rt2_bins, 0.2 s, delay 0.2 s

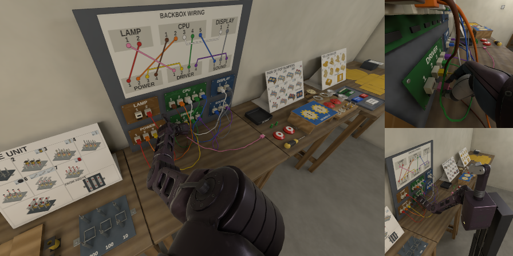R 425 -639 968, 49 -46 -74, -71 -70 -3, 7, tips 12 26 105, 13 54 107, 6 37 53, -8 36 47, -19 35 43. Base. Head -65 43. Camera 87 -78 1579, 31 -66 -68, -90 -43 0

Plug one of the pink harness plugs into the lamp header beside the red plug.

0 129 127 128 129 131 128 255 128 128 128 128 128 128 128 128 128 128 128 128 128 128 128 128 128 128 128 128
